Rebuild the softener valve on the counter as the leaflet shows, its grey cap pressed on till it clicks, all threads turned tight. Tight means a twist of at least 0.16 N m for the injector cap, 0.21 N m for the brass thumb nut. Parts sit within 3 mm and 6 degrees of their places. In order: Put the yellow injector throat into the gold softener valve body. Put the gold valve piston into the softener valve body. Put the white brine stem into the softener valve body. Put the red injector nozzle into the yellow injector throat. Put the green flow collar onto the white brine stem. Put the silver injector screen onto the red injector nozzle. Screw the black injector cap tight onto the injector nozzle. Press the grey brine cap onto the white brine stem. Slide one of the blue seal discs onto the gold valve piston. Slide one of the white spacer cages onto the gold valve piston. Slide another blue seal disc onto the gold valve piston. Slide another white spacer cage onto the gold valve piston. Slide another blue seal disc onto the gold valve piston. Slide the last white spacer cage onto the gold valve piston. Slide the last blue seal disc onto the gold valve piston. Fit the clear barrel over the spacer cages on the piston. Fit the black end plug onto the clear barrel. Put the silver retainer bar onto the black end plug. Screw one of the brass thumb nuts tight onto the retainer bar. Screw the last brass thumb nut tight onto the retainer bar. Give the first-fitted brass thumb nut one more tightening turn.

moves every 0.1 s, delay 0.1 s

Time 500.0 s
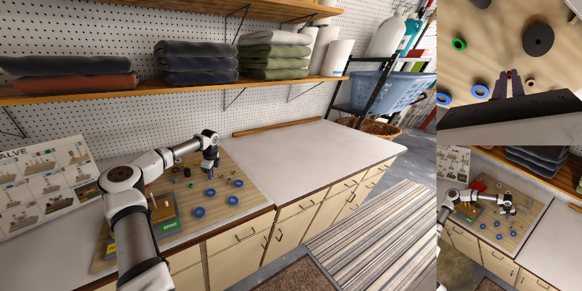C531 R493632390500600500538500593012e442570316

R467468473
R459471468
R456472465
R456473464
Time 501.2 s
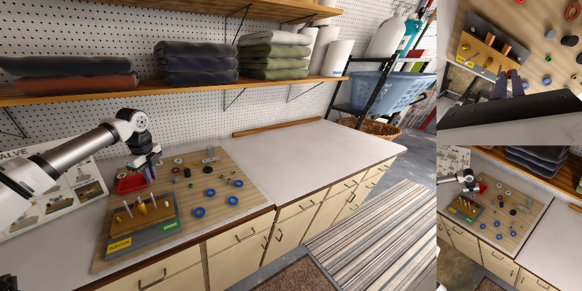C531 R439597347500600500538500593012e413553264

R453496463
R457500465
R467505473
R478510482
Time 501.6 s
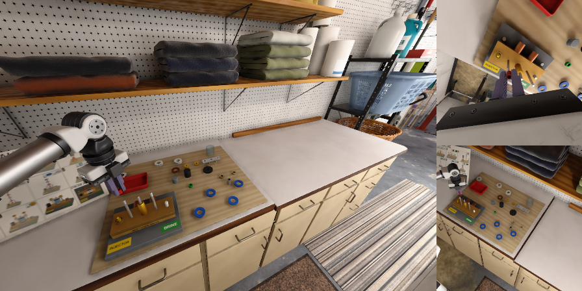C531 R418596331501600500538500593012e409556243

R487524490
R493536494
R496539497
R498534499
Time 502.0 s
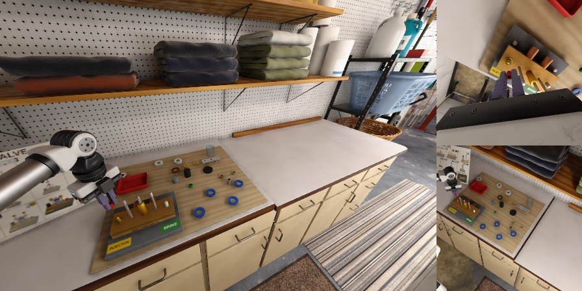C531 R414607328500600499538500593012e408561239

R499526499
R500518499
R500510500
hold
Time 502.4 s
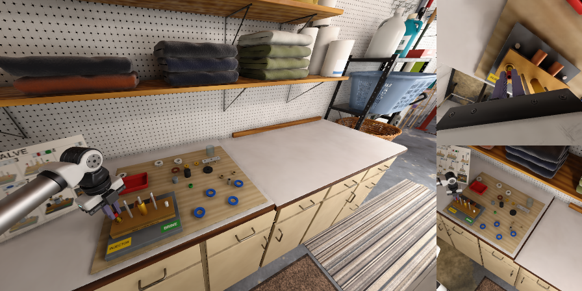C531 R414617328500600499538500593012e406567238

hold
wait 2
R500501500
R501502500
R501504500
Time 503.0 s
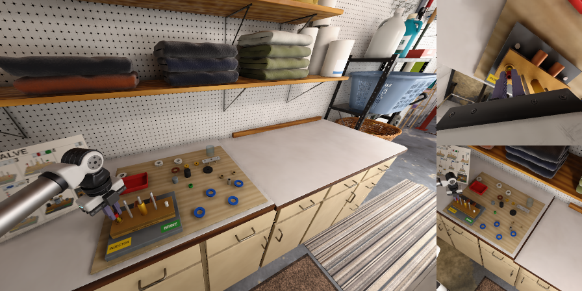C531 R414618328500600499538500593012e406567238

R500505500
R500505500
R500505500
R500505500
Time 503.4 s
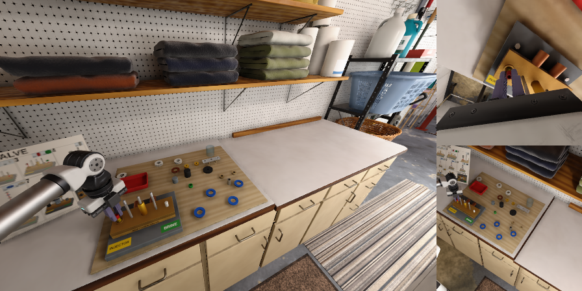C531 R414620328500600499538500593012e406568238

R500505500
R500504500
hold
hold
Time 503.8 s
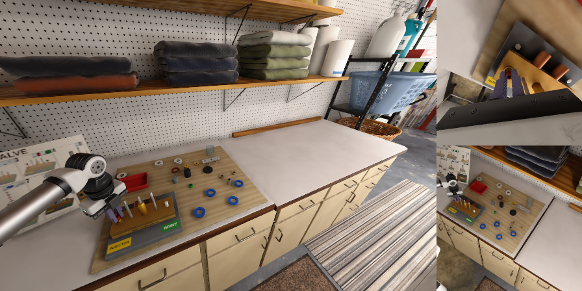C531 R414622328500600499538500593012e406569238

hold
R500500500500500500510
R500500500500500500509
hold
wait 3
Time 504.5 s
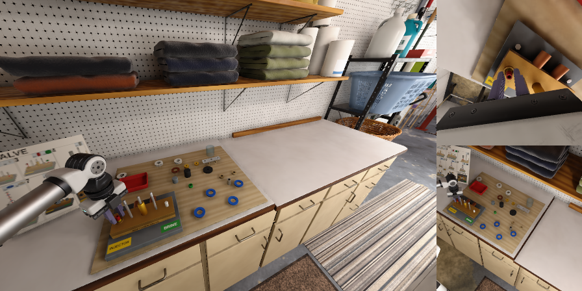C531 R414622328500600499538500593021e406569238

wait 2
R500492500
R500482500
R499468500
R500458501
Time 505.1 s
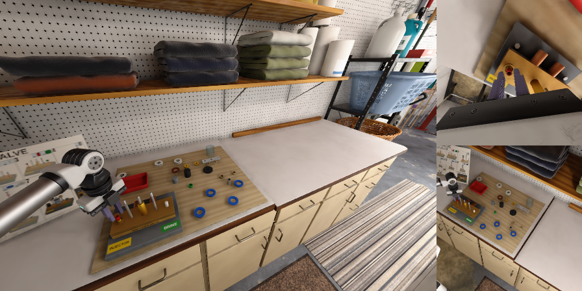C531 R414614328500600499538500593021e406566238

R502457502
R506462506500500500523
R519473519
R533485532e506483535
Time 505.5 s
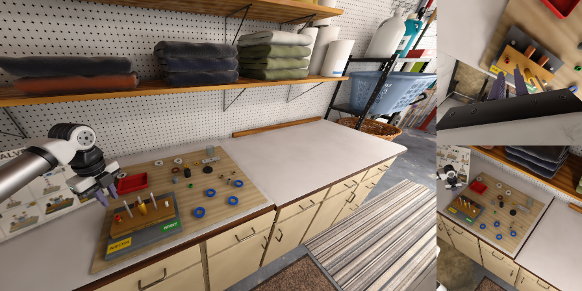C531 R416599330500600500538500593021e408559240

R541497541
R544506544
R544516544
R542525542
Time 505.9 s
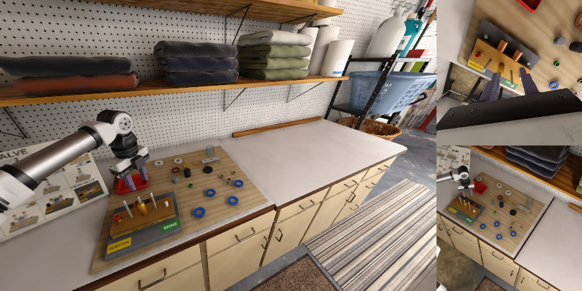C531 R434599347500600499538501593044e411554258

R540533539
R539537537
R538538537
R536538537
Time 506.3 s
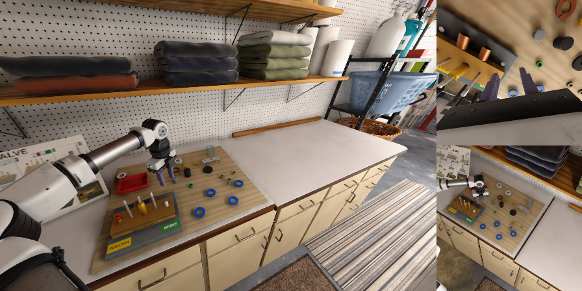C531 R453615366500600499538501593044e417560283

R534537535
R531533531
R523525522
R514515513
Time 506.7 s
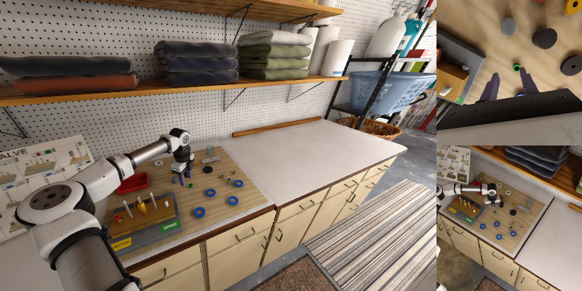C531 R466627378500600499538501593044e424566296

R506507506
hold
hold
R499500500500500501500
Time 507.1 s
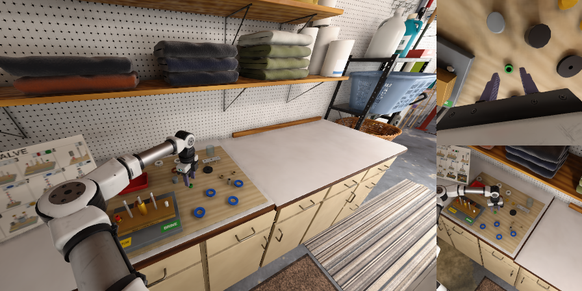C531 R468630380500600500538500593044e426569300

hold
hold
R500506500
R499513500
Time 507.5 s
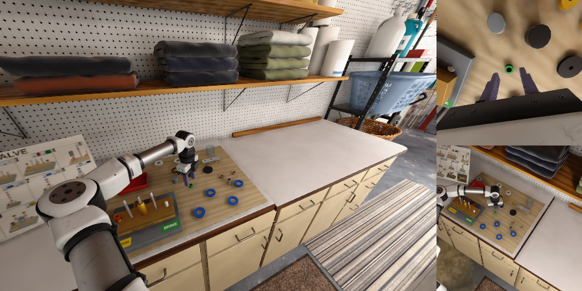C531 R468630381499600500538501593044e426568300

R499516500
R500515500
R501509500
hold
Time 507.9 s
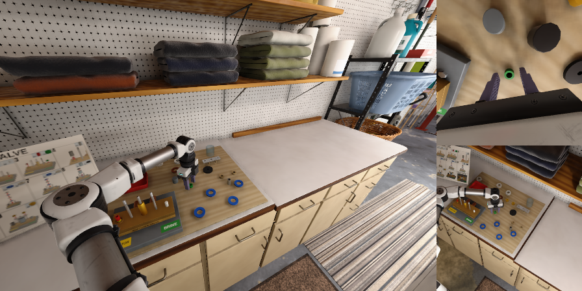C531 R468637380499600499538501593044e426571301

hold
R499500500500500500460
R499500500500500500460
R500500500500500500460
hold
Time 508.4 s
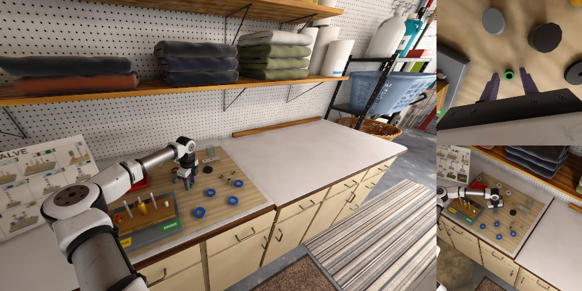C531 R468637381499600500538501593038e426572301

R500500500500500500469
hold
hold
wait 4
R500493500
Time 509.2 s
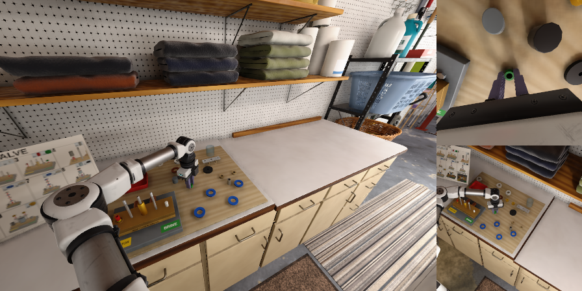C531 R468637381499600500538501593020e426572301

R499484498
R495474489
R491467478
R485464466
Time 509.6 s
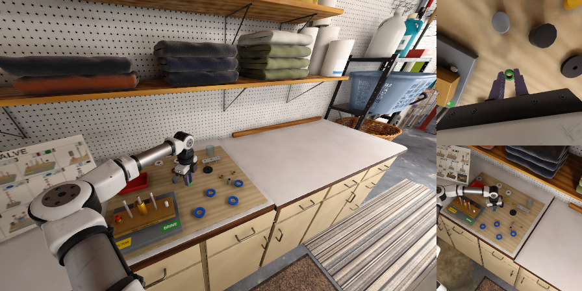C531 R466627376499600500538500593020e423566296

R481465458
R479467453499499499500
R479469452
R481477455
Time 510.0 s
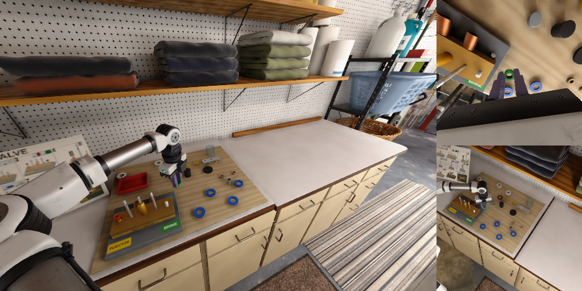C531 R458614359500600500537500593020e417560282

R483488461
R488504473
R493517484
R497521493
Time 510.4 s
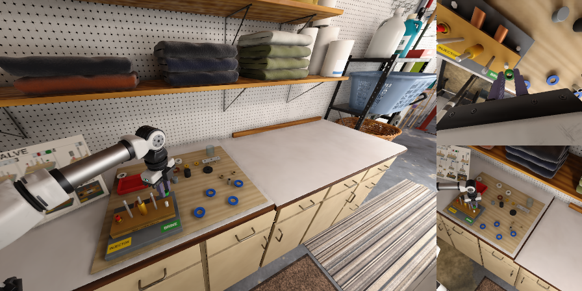C531 R452613344500600499537501593020e411558264

R499518497
R500510499
hold
hold
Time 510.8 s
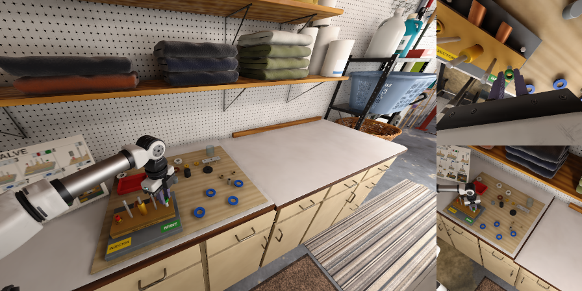C531 R451618343500600499537501593020e410560263

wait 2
R500501500
R500503501
R500505501
R500505500
R500505500
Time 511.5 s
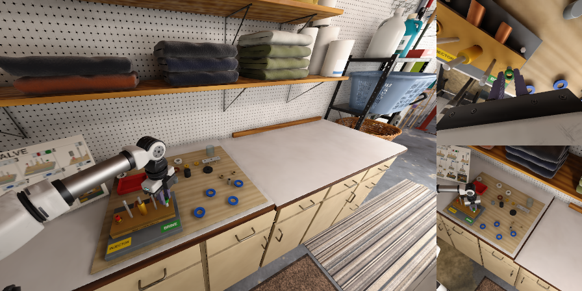C531 R451619343500600499537501593020e410561263

R500505500
R500505500
R500505500
R500505500
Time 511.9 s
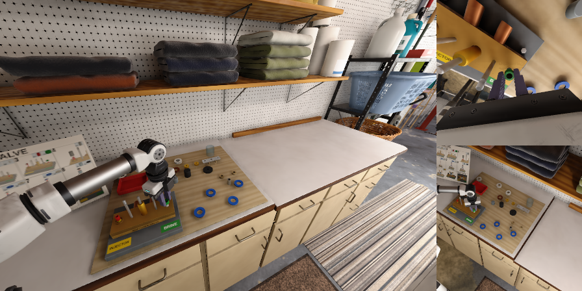C531 R451621343500600499537501593020e409562263

R500505500
R500505500
R500505500
R500504500
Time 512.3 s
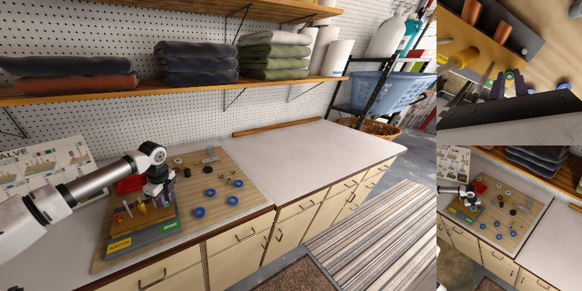C531 R451623343500600499537501593020e409563264

hold
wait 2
R500500500500500500510
R500500500500500500509
hold
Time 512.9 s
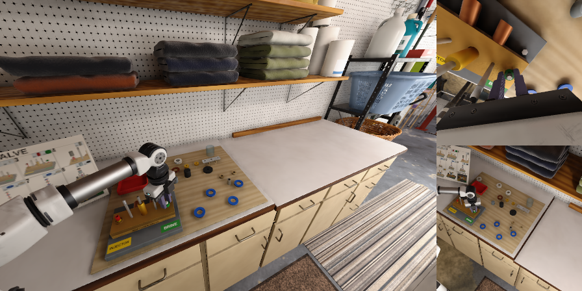C531 R451624343500600499537501593020e409563264

hold
hold
hold
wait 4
R500492500
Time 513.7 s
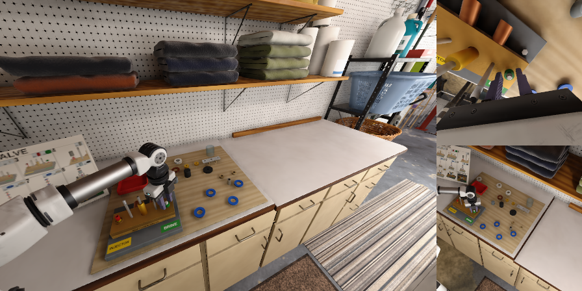C531 R451624343500600499537501593029e409563264

R500482500
R500468500
R500458500
R500455500
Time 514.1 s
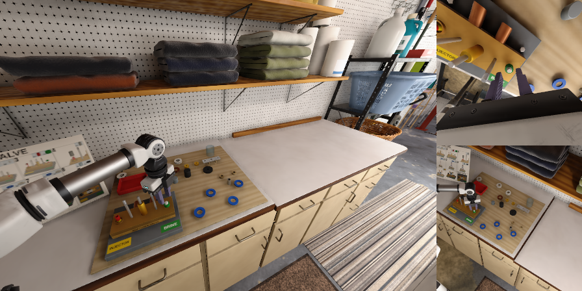C531 R451614344500600499537501593029e410560263

R503461502500500500512
R515477510
R528493519
R541509527
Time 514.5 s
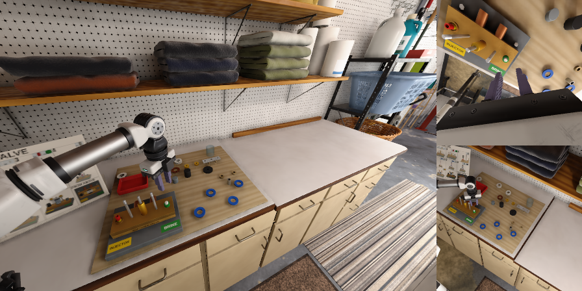C531 R456600346500600499537501593037e413553266

R548518532e516508549
R551522533e518518553
R552524533
R552524533
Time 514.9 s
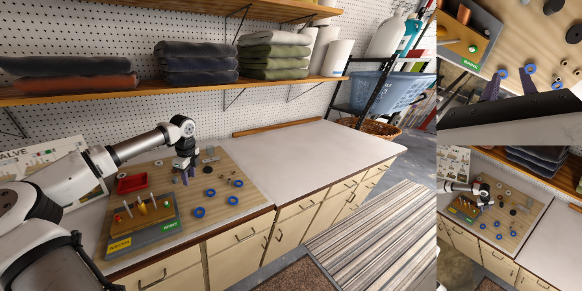C531 R476608360500600499537501593041e420556286

R552523533
R551523533
R550524533
R548524531
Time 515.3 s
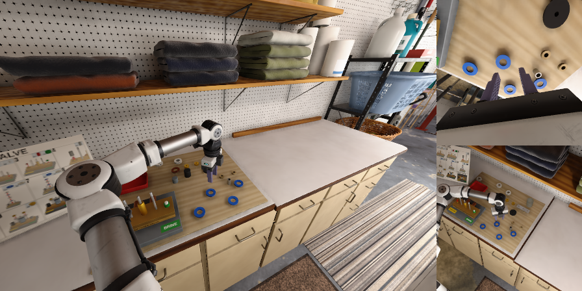C531 R499618374500600499537501593041e434560306

R543522528
R531517520
R518512512
R507506506
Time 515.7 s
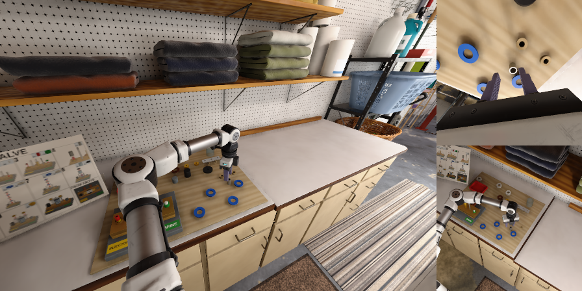C531 R515626384500600499537501593041e451567321

hold
hold
hold
hold
R500507500
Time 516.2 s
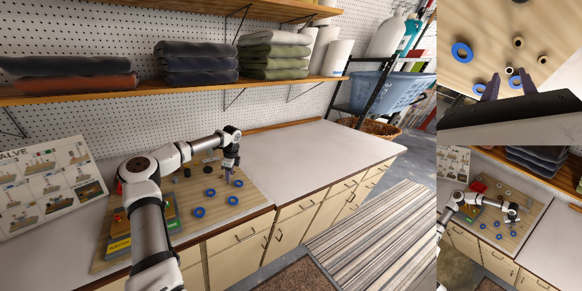C531 R516627385500600500537500593041e452567321

R500514500
R500518500
R500516500
R500510500
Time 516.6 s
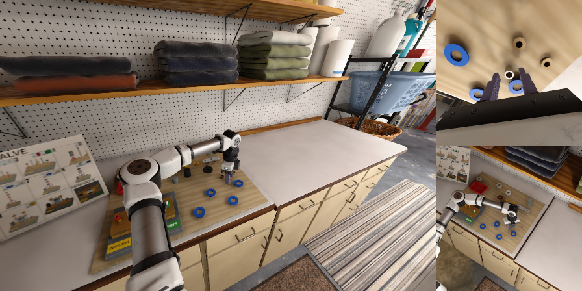C531 R516633385500600500537500593041e451569321

hold
hold
hold
R500500500500500500460
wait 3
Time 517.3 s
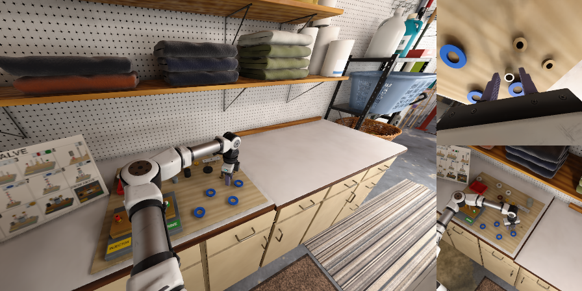C531 R516634385500600500537500593041e451570322

hold
hold
hold
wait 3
R500492500
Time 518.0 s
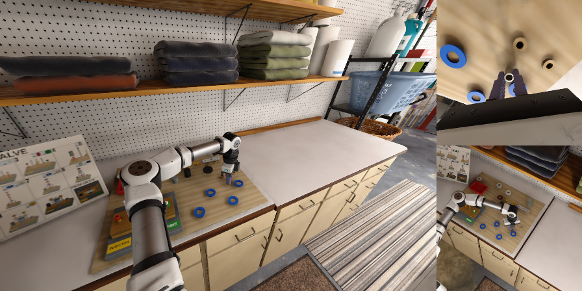C531 R516634385500600500537500593018e451571322

R497484499
R487475493
R475469486
R462469479
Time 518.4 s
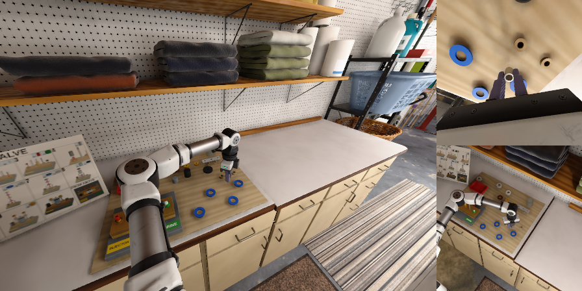C531 R513628384500600500537500593018e449567320

R454473473
R450475471
R449475471
R449476471
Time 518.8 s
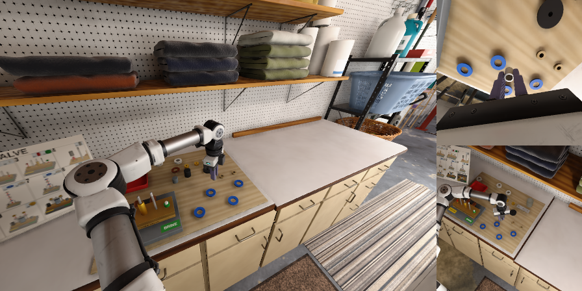C531 R492614372500600500537500593018e430559301

R449476471
R449476472
R449477472
R448477471
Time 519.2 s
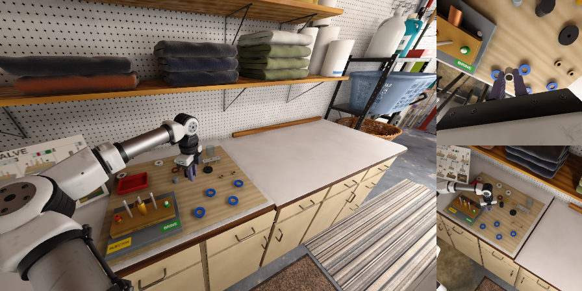C531 R473605361500600500537500593018e421556287

R448477471
R448480470
R447484470
R446489469
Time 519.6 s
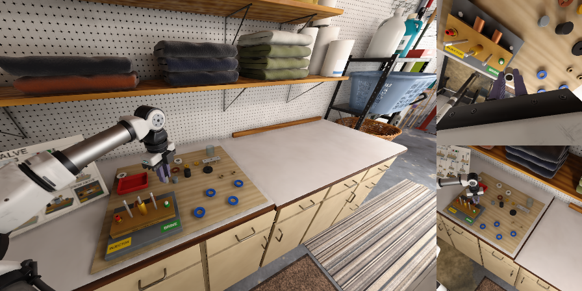C531 R451596349500600500537500593018e413555268

R446494469
R447499470
R451503473500500500500
R462506479
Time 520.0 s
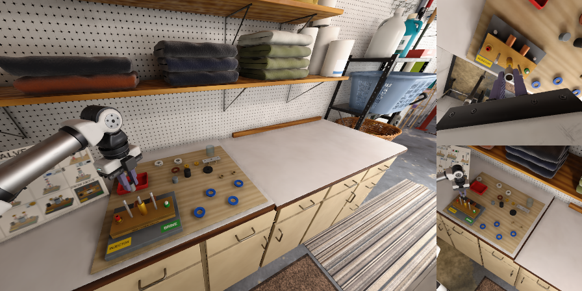C531 R427593335500600500537500593018e409558250

R475511486e500500480
R485521492e502494485
R491530495e500502489
R496533497
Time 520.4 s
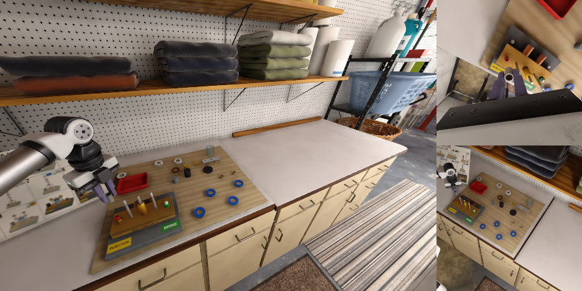C531 R415598329501600500537500593018e408559240

R498531499
R500525500
R501518500500501500500
R500510500
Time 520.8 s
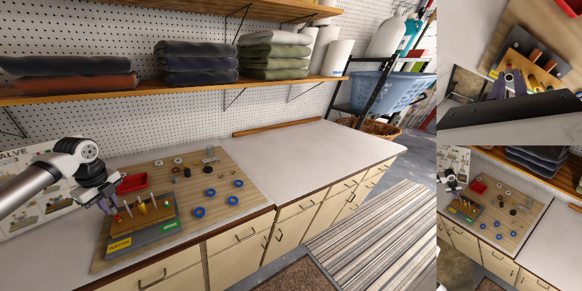C531 R414611328500600500537500593018e407564238

R500503500500500500500
hold
hold
hold
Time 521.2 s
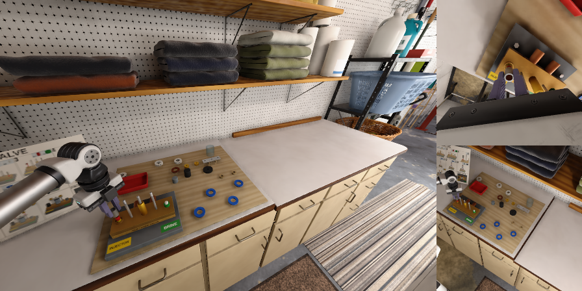C531 R414613328500600500538500593018e407565238

R500500500
R501502499
R501504499
R500505499
R500505500
